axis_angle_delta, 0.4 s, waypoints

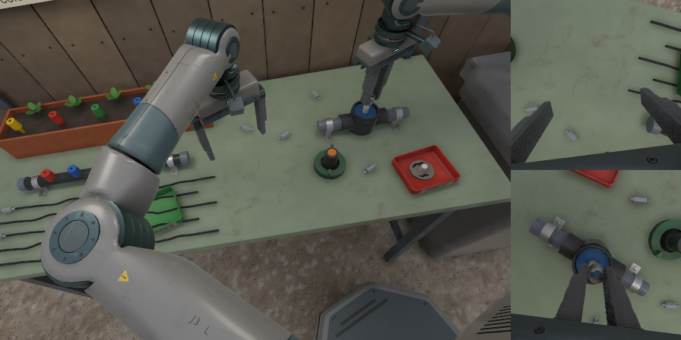R 605 -196 134, -1 0 -100, 0 100 0, 22. L 660 170 158, 0 0 -100, 0 100 0, 128. Base. Camera 250 300 706, 49 -20 -85, -50 -86 -9

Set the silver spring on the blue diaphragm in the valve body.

right position: 0.6 -0.6 -0.3; rotation: -0.40 -0.89 -0.23 0.3; gripper: 1.6
left position: 0.0 0.0 0.0; rotation: -0.15 0.73 0.66 0.1
base: 0.0 0.1 0.0
